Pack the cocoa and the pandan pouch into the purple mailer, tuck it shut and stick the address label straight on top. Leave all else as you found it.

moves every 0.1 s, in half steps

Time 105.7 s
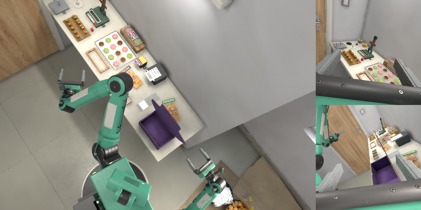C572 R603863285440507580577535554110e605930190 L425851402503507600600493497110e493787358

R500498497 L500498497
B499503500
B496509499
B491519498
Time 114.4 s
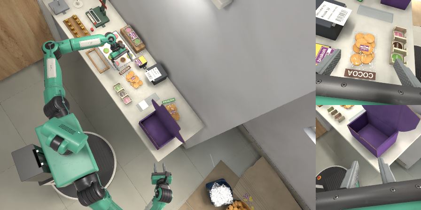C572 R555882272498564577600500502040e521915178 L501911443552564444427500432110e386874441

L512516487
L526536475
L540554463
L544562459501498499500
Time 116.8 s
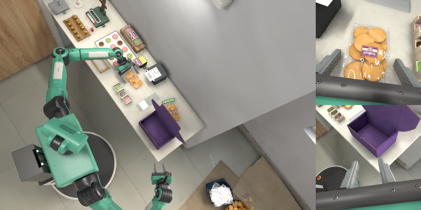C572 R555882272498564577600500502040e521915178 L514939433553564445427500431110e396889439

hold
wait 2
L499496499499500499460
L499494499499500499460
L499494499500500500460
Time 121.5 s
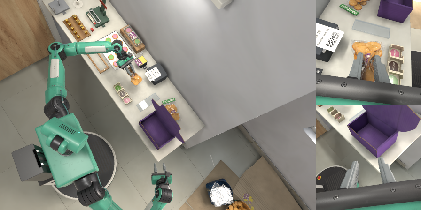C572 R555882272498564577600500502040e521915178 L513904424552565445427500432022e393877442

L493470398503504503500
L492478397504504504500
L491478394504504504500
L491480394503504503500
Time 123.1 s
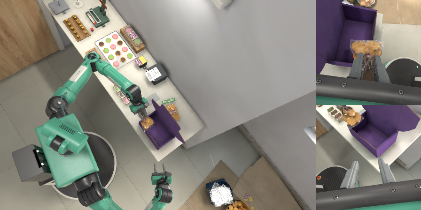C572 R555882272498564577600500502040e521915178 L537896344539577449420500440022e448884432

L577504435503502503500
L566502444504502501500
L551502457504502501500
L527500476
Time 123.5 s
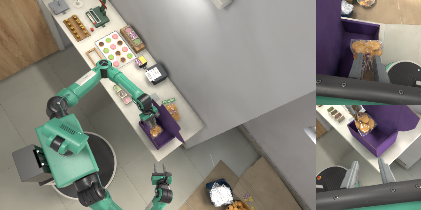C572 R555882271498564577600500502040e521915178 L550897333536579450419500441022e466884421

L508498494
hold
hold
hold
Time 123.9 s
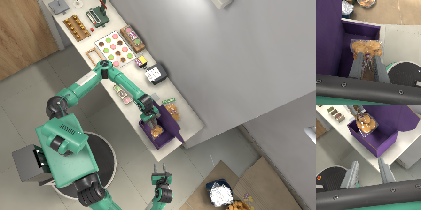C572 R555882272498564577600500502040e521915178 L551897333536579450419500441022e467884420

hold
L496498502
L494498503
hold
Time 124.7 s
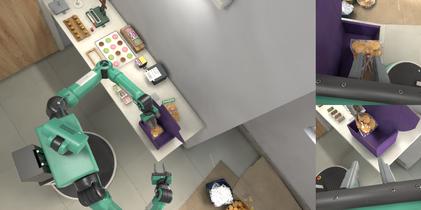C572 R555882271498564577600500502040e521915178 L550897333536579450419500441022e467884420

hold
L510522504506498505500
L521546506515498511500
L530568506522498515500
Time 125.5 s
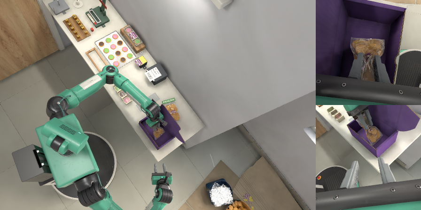C572 R555882271498564577600500502040e521915178 L558920334525591467421500439022e475885412

L503560497506500503500
L501552496
L503546494
L501542496
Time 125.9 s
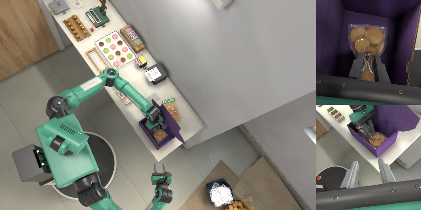C572 R555882271498564577600500502040e521915178 L559932333524592469420500440022e475890410

L500540497500500500540
L500524500
hold
L499500499
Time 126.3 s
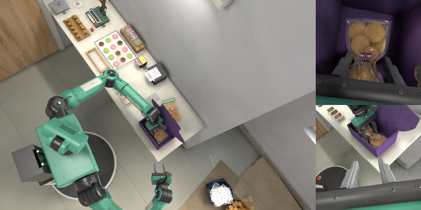C572 R555882271498564577600500502040e521915178 L559936333524592469420500440062e475892409

hold
L497498500
hold
hold
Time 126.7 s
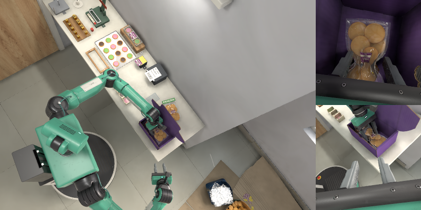C572 R555882271498564577600500502040e521915178 L559936333524592469420500440062e475893409

hold
hold
hold
L496470502
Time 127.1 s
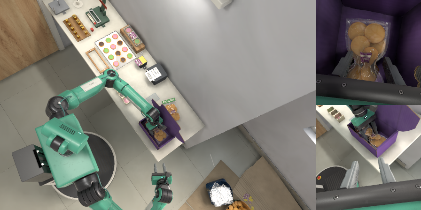C572 R555882271498564577600500502040e521915178 L559936333524592469420500440062e475893409

L492442503
L489422506
L483416506499500499500
L471414508490500493500
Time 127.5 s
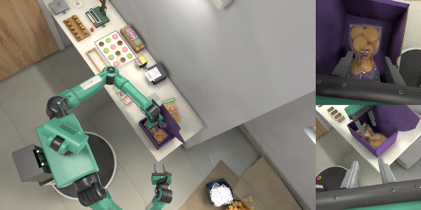C572 R555882271498564577600500502040e521915178 L557920333525591468420500439062e476886411

L455416510482500487500
L441422514477500481500
L434426518475500480540
L438430535480502484540e424496555
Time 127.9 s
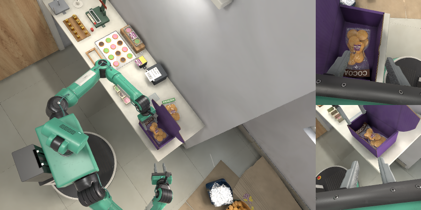C572 R555882272498564577600500502040e521915178 L545904337536581454421501439085e463886422

L445430550488502489536
L457432567498504493500
L469436578506506497500
L489444585507508498500
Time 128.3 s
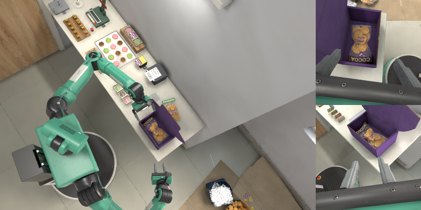C572 R555882272498564577600500502040e521915178 L537890351539579452419505442110e450880432

L511452586504510498500
L536462585503512497500
L554474580501514499500
L567482572500516497500
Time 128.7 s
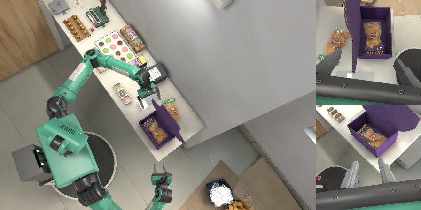C572 R555882272498564577600500502040e521915178 L546882369535579450414507450110e449875434

L574488568497516497500
L578498563497514497500
L577506561496514496500
L577524555493514496500
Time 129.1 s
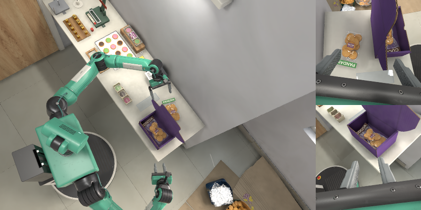C572 R555882272498564577600500502040e521915178 L563883383531577443409507460110e459874429

L575544545489512498500
L566564531487510499500
L557578520487510499500
L549586509486508501500
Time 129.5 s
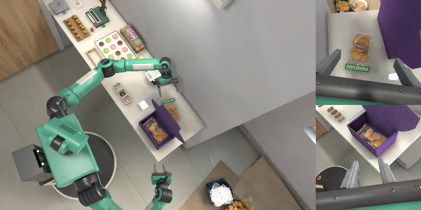C572 R555882272498564577600500502040e521915178 L576897389526571434406504467110e470877420

L543590504484506499500
L534582501486504501500
L524564500489502500500
L513532498
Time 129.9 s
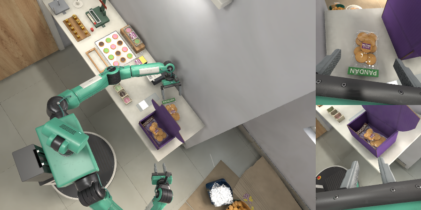C572 R555882272498564577600500502040e521915178 L583913390523564427405500470110e479882409

L503512500500500500500
hold
hold
L503514481
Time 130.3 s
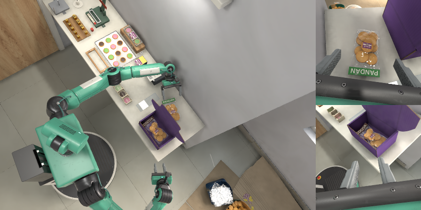C572 R555882271498564577600500502040e521915177 L584913390523564427405500470110e480882408

L510532460500498500500
L515548440500496500500
L519556436500494500500
L516560441500494500500
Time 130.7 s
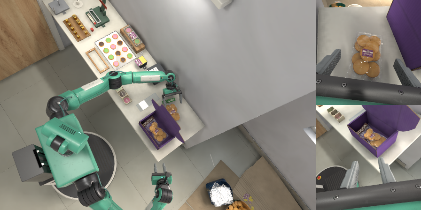C572 R555882271498564577600500502040e521915178 L588925377525564428406500467110e481888404

L511562456
L505562474499498499500
L500552492
L497532500
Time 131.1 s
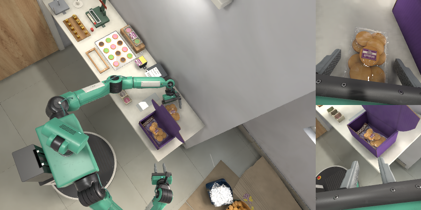C572 R555882271498564577600500502040e521915178 L589936373526564428406500466110e483893399

hold
hold
hold
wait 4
L494496500
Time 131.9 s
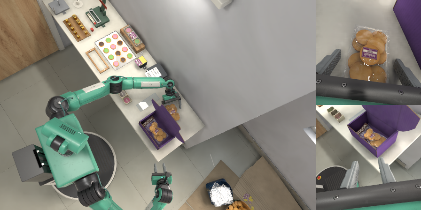C572 R555882271498564577600500502040e521915178 L589937373526564428406500466110e483894398

hold
L497496500
hold
L497500500
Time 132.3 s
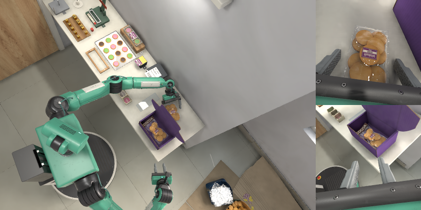C572 R555882271498564577600500502040e521915178 L589937373526564428406500466110e483894399

L497504500
L497506500
L497506500
L496508502
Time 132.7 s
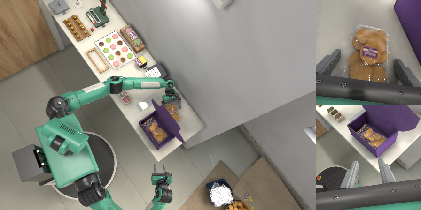C572 R555882271498564577600500502040e521915178 L589939373526564428406500466110e483894398

L496508499
L496508499
L497498500
hold
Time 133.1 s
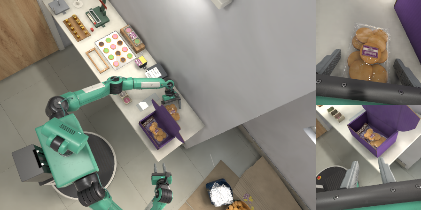C572 R555882271498564577600500502040e521915178 L589939373526564428406500466110e483894397

hold
hold
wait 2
L496496499500500500460
L496494499500500500460
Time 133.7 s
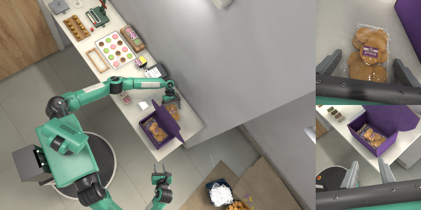C572 R555882271498564577600500502040e521915178 L589939373526564428406500466096e483894398

L497494500500500500460
L497494500500500500490
L497496500500500500490
L496496502500500500490
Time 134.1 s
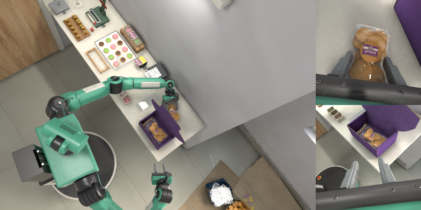C572 R555882271498564577600500502040e521915178 L589939373526564428406500466065e483894398

L496498502500500500490
L497494500501500499490
L496474499501500499490
L494452500500500500490
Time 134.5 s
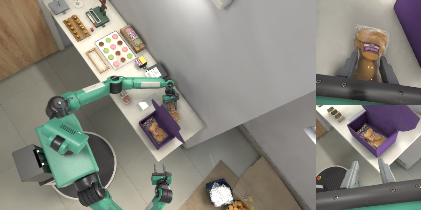C572 R555882271498564577600500502040e521915178 L589937373526565428406500466046e482894399

L496430502500500500490
L496420502500500500490
L497426500499500499490
L497442500499500499490
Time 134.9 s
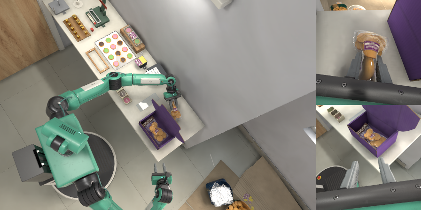C572 R555882271498564577600500502040e521915178 L589924373526565428406500466028e482888403

L496468502
L497484500500500500497
L497496500
hold
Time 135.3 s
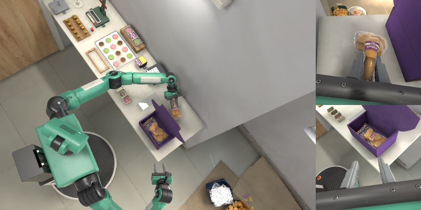C572 R555882271498564577600500502040e521915178 L589918373526564428406500466023e482887404

hold
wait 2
L497500500
hold
hold
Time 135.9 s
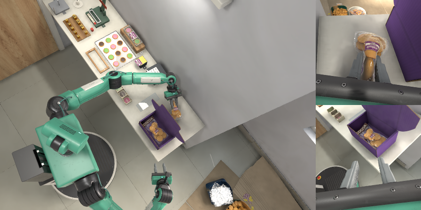C572 R555882271498564577600500502040e521915178 L589918373526564428406500466023e482887404

hold
hold
L496468502
L494436500
L496406499501498501500
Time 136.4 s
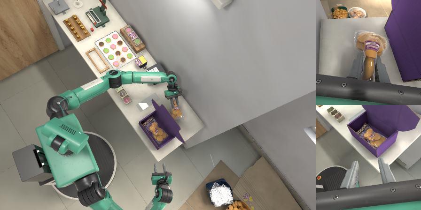C572 R555882272498564577600500502040e521915178 L589912373526564428406500466023e482885405

L496396496
L495390493503498500500
L497388492506496500500
L498390490506496500500
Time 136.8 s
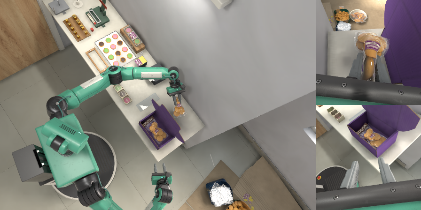C572 R555882271498564577600500502040e521915178 L589890371528566430407501464023e483874408

L498390490506496500500
L497390489506496500500
L494390486506496500500
L485398478504494501500
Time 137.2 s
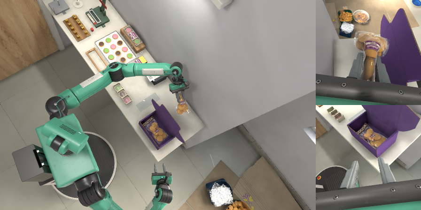C572 R555882271498564577600500502040e521915178 L589867369530569434408502461023e485861407

L475404466503494500500
L458422451501494501500
L444442434499494501500
L433468425497492503500
